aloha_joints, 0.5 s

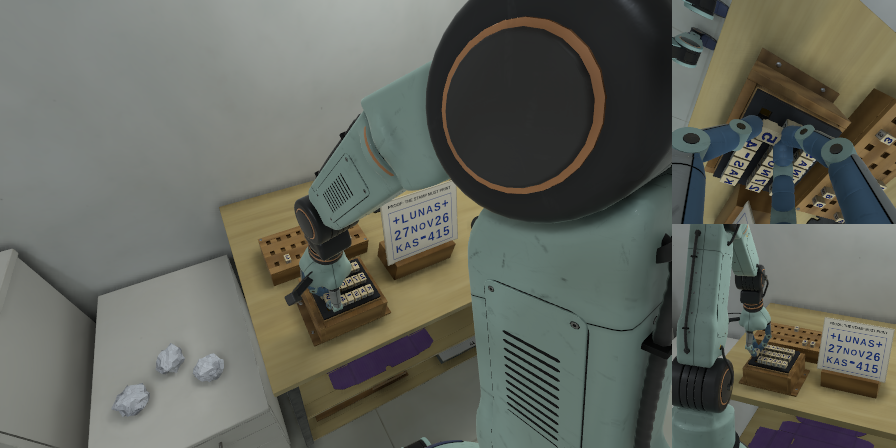R joints -8 12 126 -4 28 11, 381 54 124, 10 0 -100, 100 1 10, 12, tips 0 -29 147, 6 2 147, -6 2 147. Torso joints 275. Base. Camera 45 177 705, 63 -28 -73, -41 -91 0
[-0.143, 0.209, 2.205, -0.069, 0.495, 0.194, 0.08, 0.000, -0.029, 0.147, 0.006, 0.002, 0.147, -0.006, 0.002, 0.147, 0.275, 0.000, 0.000, 0.000]

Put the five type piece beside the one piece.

[-0.145, 0.221, 2.228, -0.065, 0.466, 0.193, 0.07, 0.000, -0.021, 0.144, -0.007, -0.004, 0.140, 0.008, -0.004, 0.139, 0.275, 0.000, 0.000, 0.000]
